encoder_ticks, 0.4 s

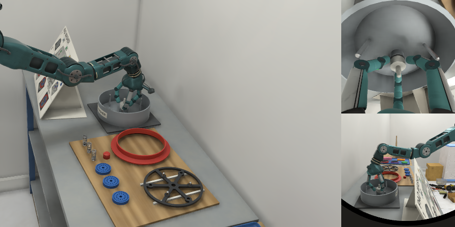R joints -19 54 46 4 -70 -170, 632 222 62, -21 12 -97, -96 -22 18, 43, tips 0 -30 152, 25 15 152, -26 15 153. Torso joints 642. Base. Camera 75 -1301 945, 40 78 -49, 91 -39 13
1835,2667,2572,2096,1251,110,43,0,-30,152,25,15,152,-26,15,153,642,0,0,2048

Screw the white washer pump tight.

1834,2665,2576,2091,1250,121,36,0,-26,152,22,13,152,-22,12,153,642,0,0,2048
